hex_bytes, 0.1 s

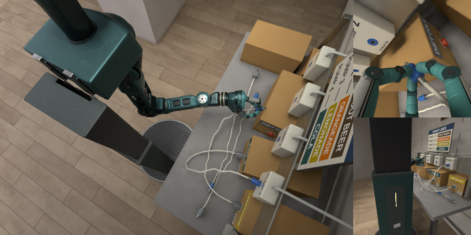R 267 828 323, 88 45 -15, -46 89 0, 12, tips 0 -8 147, 14 8 150, -16 9 151. Base. Camera 1028, -11 94 33, 99 11 0

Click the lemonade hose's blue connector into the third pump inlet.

8B17B67E47C88B6861DEA8007F280E800800800800800800800800800
